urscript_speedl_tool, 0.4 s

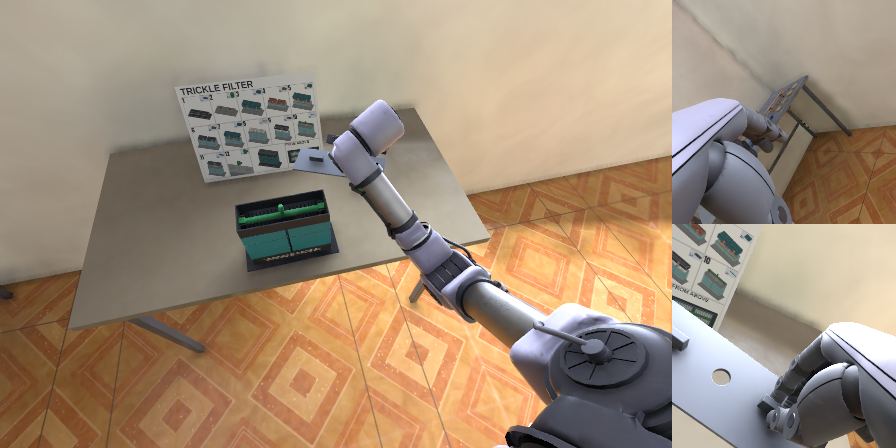R 68 541 527, -2 100 1, 15 -1 99, 2, tips 15 39 124, 21 56 125, 5 55 125, -12 43 55, -28 40 51. L -530 507 -125, -36 93 5, 83 34 -45, 96, tips 15 12 123, 26 -105 124, 5 -106 125, -16 -106 122, -40 -102 103. Base. Head -46 57. Camera 1577, 0 84 54, 100 0 0

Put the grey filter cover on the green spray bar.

speedl(in_tool([0.191, -0.142, 0.001, -0.01, 0.03, -0.59]), a=5) # right
rq_move(255) # right
set_thumb([0.000, 0.000, 0.000]) # right
set_index([0.000, 0.000, 0.000]) # right
set_middle([0.000, 0.000, 0.000]) # right
set_ring([0.000, 0.000, 0.000]) # right
set_little([0.000, 0.000, 0.000]) # right
speedl(in_tool([0.000, 0.000, 0.000, 0.00, 0.00, 0.00]), a=5) # left
rq_move(0) # left
set_thumb([0.000, 0.000, 0.000]) # left
set_index([0.000, 0.000, 0.000]) # left
set_middle([0.000, 0.000, 0.000]) # left
set_ring([0.000, 0.000, 0.000]) # left
set_little([0.000, 0.000, 0.000]) # left
set_base([0.000, 0.000, 0.000])
set_head([0.00, 0.00])
